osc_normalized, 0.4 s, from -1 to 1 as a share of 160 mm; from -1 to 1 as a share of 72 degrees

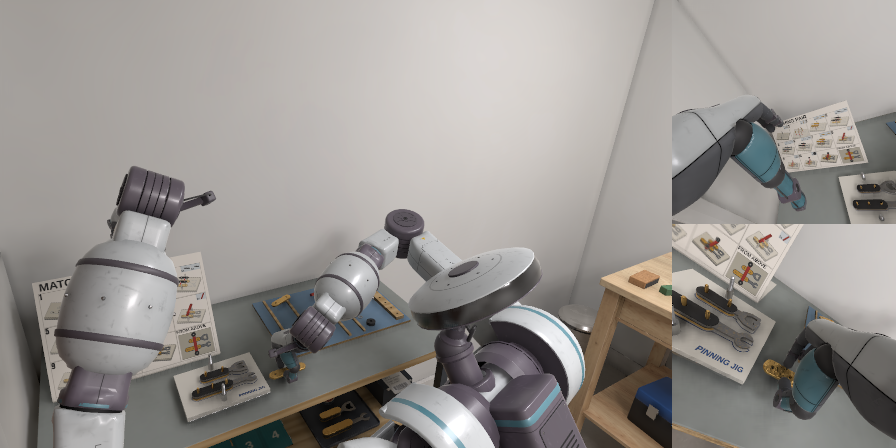R 603 93 19, 3 -1 -100, 96 -29 4, 9, tips 24 36 134, 26 77 135, 9 54 83. L 659 397 450, 24 -8 -97, -97 -4 -24, 119, tips 22 14 152, 30 -130 154, 6 -130 154. Base. Camera -164 690 884, 64 -65 -40, -70 -71 3

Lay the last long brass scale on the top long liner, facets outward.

[0.000, 0.000, 0.005, 0.000, 0.000, 0.000, 1.00, 0.000, 0.000, 0.000, 0.000, 0.000, 0.000, 0.000, 0.007, -0.022, 0.000, 0.000, 0.000, 0.000, 0.000, 0.000, -1.00, 0.000, 0.000, 0.000, 0.000, 0.000, 0.000, 0.000, 0.000, 0.000, 0.000, 0.000, 0.000]
